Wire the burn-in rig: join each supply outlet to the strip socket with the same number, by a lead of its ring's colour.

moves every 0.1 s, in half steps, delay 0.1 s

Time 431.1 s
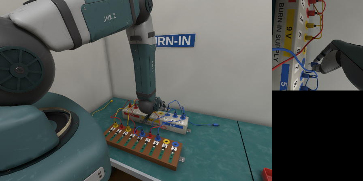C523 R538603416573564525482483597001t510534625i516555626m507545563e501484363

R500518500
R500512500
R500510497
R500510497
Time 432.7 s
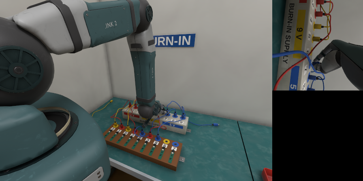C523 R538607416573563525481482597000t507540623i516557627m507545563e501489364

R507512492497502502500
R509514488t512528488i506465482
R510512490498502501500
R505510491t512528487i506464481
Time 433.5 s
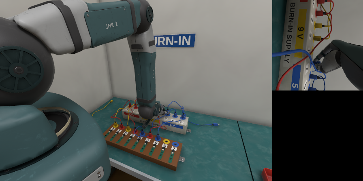C523 R538608416573564525482482597000t505542622i517559627m507545563e502489364

R509514488
hold
hold
hold
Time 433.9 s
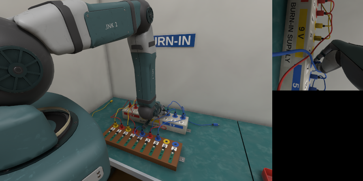C523 R539608416573563525482482597000t505543622i517559627m507545563e502490364

R509506488t512523490i505465483m500500501
R509502488t511510497i503480492m500499505
R508502491t510494501i500497497m500498508
Rt508488502i498503498m500500506
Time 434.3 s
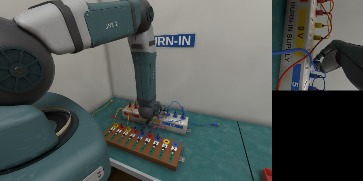C523 R539608415573564524483483597000t510540623i518561627m507544568e502489363

R505498496492498499500t507489502i497503498m500500506
R501488504488496497500i498503498m500500502
R499478508483492498500t500497500i498501499m500500502
R499474511480492498500t499500500i499500500m500500502
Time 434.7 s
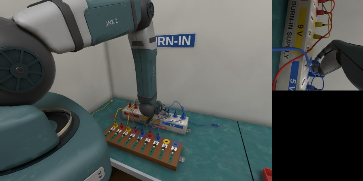C523 R539606415573565521480491597009t516529625i515564625m507544573e501485363

R500476510484492495500
R501484507488494497500i500499501
R501492504
hold
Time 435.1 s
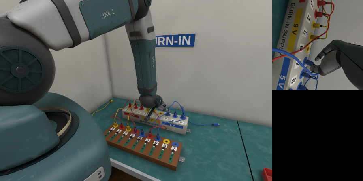C523 R539602417574565519475500597009t516530625i515564626m507544574e500479362

hold
hold
R502500499
hold
R502500499
R502500499
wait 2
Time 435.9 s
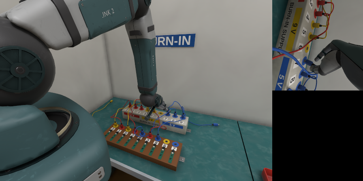C523 R540602417574565519475500597009t516530625i515564626m507544574e500479362

hold
R504500495
R507500492500502500500t500506500i501493500
R505500494
Rt500506500i501493500
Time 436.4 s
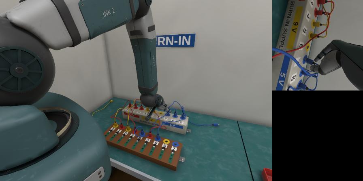C523 R541602416574565518476500597002t516534625i516559626m507544574e500479361

Rt500506500i501493500
Rt499505499i500498499
R502500499i501494498
Rt500510497i502488496m500500498
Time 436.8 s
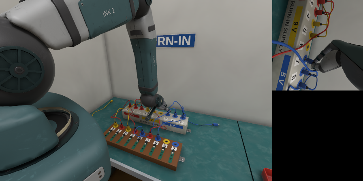C523 R541602416574565518476500597000t515538625i516556626m507544574e500479361

Rt501514496i503483495m500500497
Rt501514495i503483494m500500497
Rm500500497
Rt501514495m500500497
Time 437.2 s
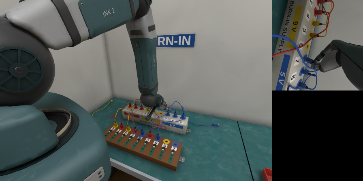C523 R541602416574565518476500597000t516538625i517553626m507544571e500479361

Rm500500497
Rm500500497
Rt501516494i503482493m500500497
R498502501t501518493i503481492m500500497
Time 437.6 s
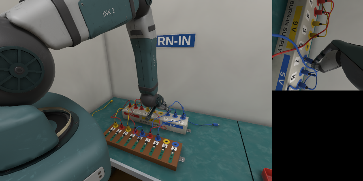C523 R541602416574565518476500597000t516539625i516553626m507544567e500479361

R495502504m500500497
R497504502m500500497
R500508500i503481492m500501498
hold
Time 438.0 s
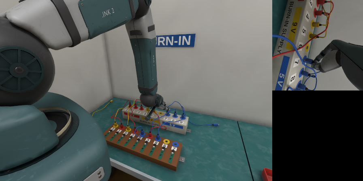C523 R540602416574565519476500597000t515540624i517551625m507544563e500479361

hold
hold
R499502498
R500500497i503484493
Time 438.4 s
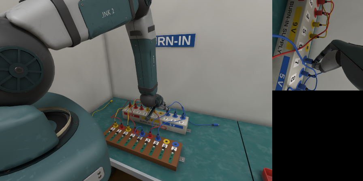C523 R540602416574565519476500597000t514540624i517551625m507545563e500479361

R502500499t502510496i502490496m500500502
Rt501499499i500503499m500499507
Rt500491500i498512500m500499507
Rt500489501i498513500m500500506
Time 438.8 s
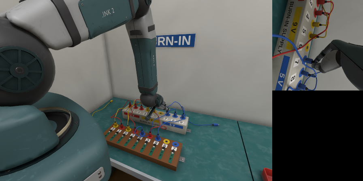C523 R540602416574565518476500597000t515538623i517554624m507544569e500479361

Ri498513501m500500505
Rt500496501i499505501
Rt500499500i500501500
Ri500498500
R503500498
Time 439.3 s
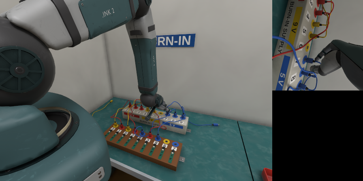C523 R540602416574565518476500597009t515530624i515564625m507544574e500479361

R505500496
hold
R502500499
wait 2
R494500502
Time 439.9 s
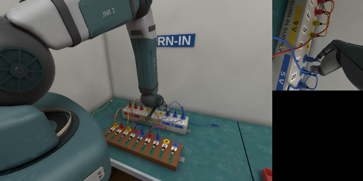C523 R541602416574565518476500597008t515530624i515563625m507544574e501479361

R488500504500498500500t500504500i501495500
R490500503
Rt500504500i501494500
Rt500504500i500495500
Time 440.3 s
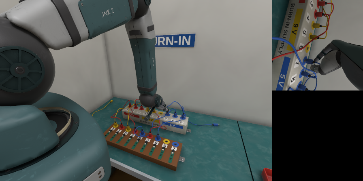C523 R539602416574565519475500597002t515534624i516558626m507544574e500479362

Rt500504500i500495500
Rt500504500i501494500
Rt500504500i500499500
Rt500503499i501495498
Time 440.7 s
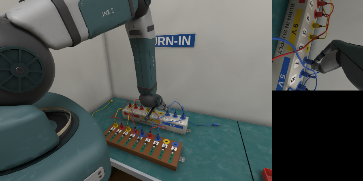C523 R539602416574565519475500597000t515537625i516555627m507544574e500479362

Rt501506497i502491496m500500498
Rt501512496i502487496m500500497
Rt501514496i502488496m500500497
Rt501516496i502488496m500500497
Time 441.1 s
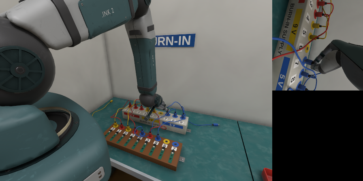C523 R539602416574565519475500597000t515536625i517551625m507544571e500479362

Rt501516495i502486495m500500497
Rt501516495m500500497
Rm500500497
Rt502517494i503485494m500500497
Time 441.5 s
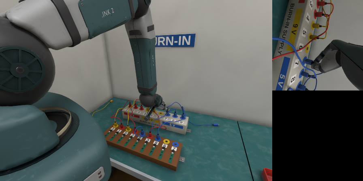C523 R539602416574565519475500597000t515537625i517550625m507544567e500479362

hold
R502500499m500500497
Rt502515496i502489496m500500499
Rt501506498i500499499m500500504
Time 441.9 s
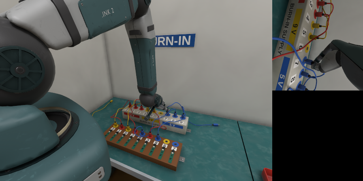C523 R539602416574565519475500597000t514537625i517550625m507544564e500479361

Rt501496499i498514501m500500506
Rt501493499m500500506
R500500500t501492500i499514499m499500506
Rt500495500i499507499m499500502
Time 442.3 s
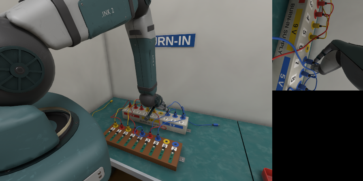C523 R539602416574565519475500597007t515531624i515562626m507544572e500479361

Rt500499500i500502500m500500502
Ri500499500
hold
R503502500i500499500m500500501
hold
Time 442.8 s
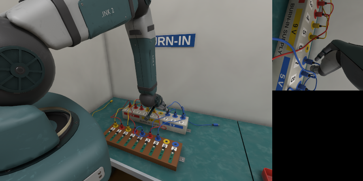C523 R539602416574565519475500597009t515530624i515564625m507543574e500479361

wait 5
R498500501
hold
hold
hold
R500498497
Rt499504500i500495500
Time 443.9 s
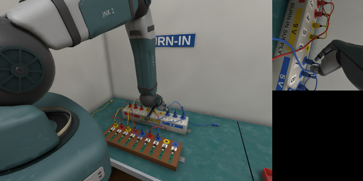C523 R539602416574565519475500597008t515530624i515564625m507543574e500479361

R500500497
Rt500504500i501495500
Rt500504500i500495500
Rt500504500i500495500
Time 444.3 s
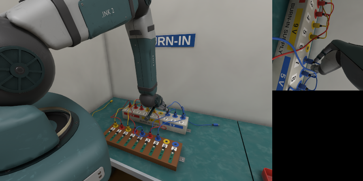C523 R539602416574565519476500597002t515534624i516558626m506543574e500479361

Rt500504500i500495500
Rt500504500i500499500
Rt501502499i501496498
Rt501505498i502492497m500500498
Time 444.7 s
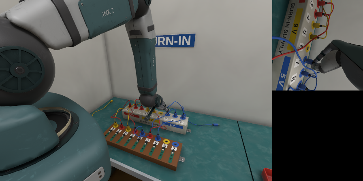C523 R539602416574565519476500597000t515537625i516556626m506543574e500479361

Rt501508497i502489496m500500497
Rt501509497m500500497
Ri502490496m500500497
Rt501510497i502490496m500500497
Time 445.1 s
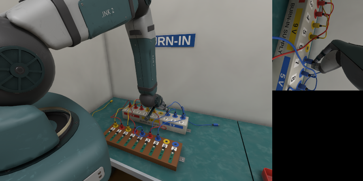C523 R539602416574565519476500597000t515538624i517553625m506544571e500479361

Ri502489496m500500497
Rt501511496i501488496m500500497
Rm500500497
R503502500t501514495i502486494m500500497
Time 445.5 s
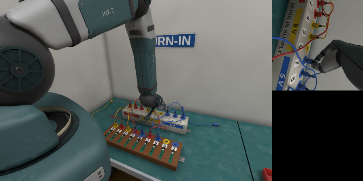C523 R539602416574565519476500597000t515540623i517551625m507544567e500479361

R504502502t502513495i503487494m500500497
R504504502
R503510500m500501498
R499518496i497490495
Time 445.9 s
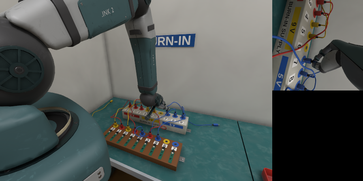C523 R540601417574564519476499597000t515542623i523547623m507544564e500479361

R499522493i496492496m500501499
R501522494i497492496
R503520498
R502520499
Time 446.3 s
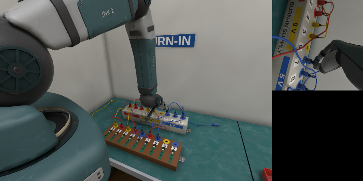C523 R540602416574565519476500597000t510541623i518546623m507545563e500480362

R502522499
R500524497
R502528496i502491496
R502530496
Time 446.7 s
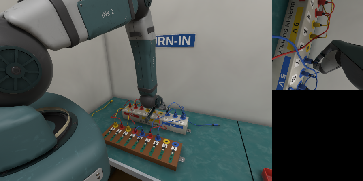C523 R540602416574564519476499597000t510541623i518546623m507545563e500480362

R500534497
R499536496
hold
hold
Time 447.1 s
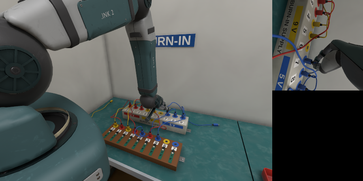C523 R540602417575563520476498597000t510541623i519544622m507545563e500481362

hold
R497526492
R497518492
R498508494
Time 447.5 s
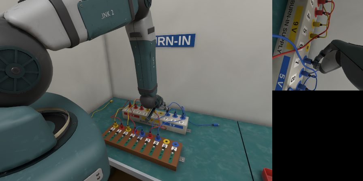C523 R540602416575564519476499597000t510541622i519545622m507545563e500480362

R498502494t506512496
R499500496t506506498i499497498m500499502
Rt505496501i498507501m500499506
Rt505489502i497515502m500497508
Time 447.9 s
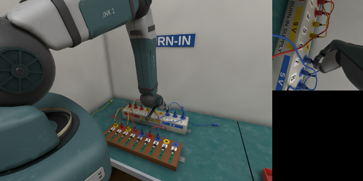C523 R540602416574565518476500597000t511542622i519548623m507544564e500479361

Rt505489502i497516502m500499508
Rt502492501i497514502m500501506
Ri497509501m500500502
Ri499501500m500501501
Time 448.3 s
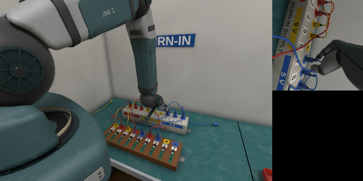C523 R540602416574565518476500597008t515531624i515565626m507543574e500479361

Ri500498500
R497500500
R496500501
hold
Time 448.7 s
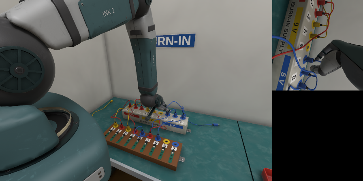C523 R540602416574565518476500597009t515530624i515564626m507544574e500479361

hold
hold
R498500504
R498502507t500504500i501494500
hold
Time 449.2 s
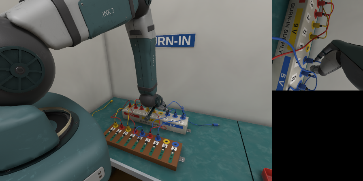C523 R539602416574565519475500597009t515530624i515564626m507544574e500479362

R498502501500500500500t500504500i501493500
Rt500504500i501493500
Rt500504500i501494500
Rt499504500i500497499
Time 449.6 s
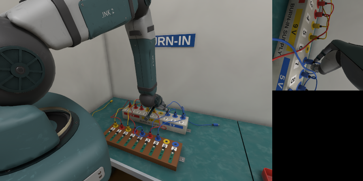C523 R539602417574565519475500597000t515535624i516556626m507544574e500479362

R500500500t500501500i500496499
Rt500505498i501491497m500500499
Rt501510497i502489496m500500497
Rt501511497i502489496
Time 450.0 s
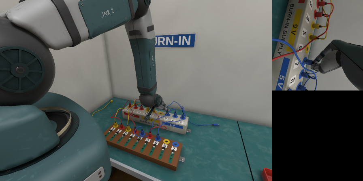C523 R539602417574565519475500597000t515535625i517551625m507544573e500479362

Rt501514497i502488496m500500497
Rt502515496i502489496m500500497
Rt502516495i502488495m500500497
Rt502517494i502486494m500500497
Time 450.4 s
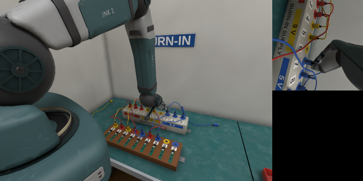C523 R539602417574565519475500597000t514537625i517549625m507544569e499479362

hold
R500500497t502516495i501486494m500500497
R500504497t502508497i497492496m500500499
Rt501498500i495502500m500499504
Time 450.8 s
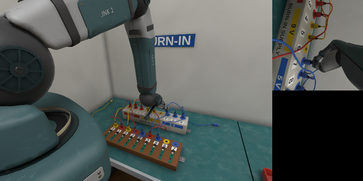C523 R539601417574565519475499597000t513542623i522546624m507544566e499479362

Rt502490501i496514501m500499507
Rt504489501i498517501m500500506
Ri497514501m500501504
hold
